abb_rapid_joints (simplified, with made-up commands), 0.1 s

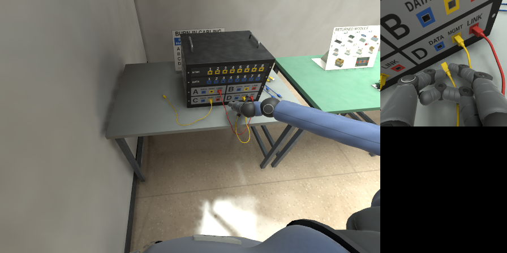R joints 45 60 -66 108 -24 -53 -144, 866 -406 843, 75 -12 -65, -41 -85 -32, 0, tips 0 -7 169, 15 19 177, -15 -25 119. Torso joints 752. Base. Head -7 49. Camera 134 -18 1564, 64 -8 -76, -13 -99 0
MoveAbsJ [44.8,60.4,-66.2,107.6,-24.0,-52.9,-143.7], v10, fine, tool0;
g_MoveTo 0.0;
Set_thumb [0.0,-7.0,169.1];
Set_index [15.2,18.9,177.2];
Set_middle [-15.2,-25.2,118.6];
Set_torso [751.8];
Set_base [0.0,0.0,0.0];
Set_head [-7.2,49.4];

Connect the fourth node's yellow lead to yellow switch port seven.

MoveAbsJ [45.4,63.4,-63.8,113.0,-31.2,-54.3,-137.7], v300, fine, tool0;
Set_thumb [0.0,7.5,160.1];
Set_index [15.2,-2.3,168.9];
Set_middle [-15.2,-25.2,118.7];
Set_base [0.0,0.1,0.0];
